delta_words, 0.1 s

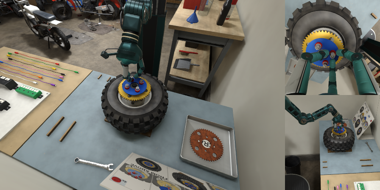R -46 393 434, 0 100 0, 32 0 95, 24, tips 0 -20 153, 18 10 153, -17 10 152. Base. Camera 615, 1 77 64, 100 -1 0

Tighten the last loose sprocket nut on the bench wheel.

R right 1 cw 1 close 10t500505500i495497500m504498500 B500500500
